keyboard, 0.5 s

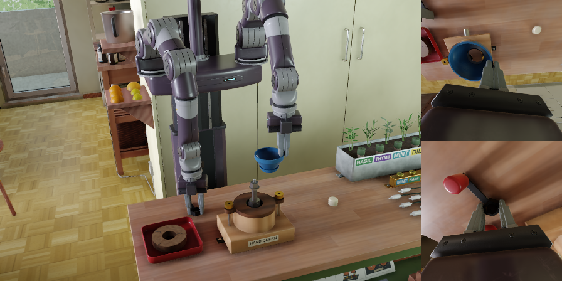R -91 789 1182, 3 100 -7, 99 -4 -10, 32. L 192 550 1116, 0 100 1, 100 0 -1, 4. Base. Camera 807, -2 41 91, 100 5 0

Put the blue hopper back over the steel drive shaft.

R> x10 L> a46 f23 s39 q13 x4
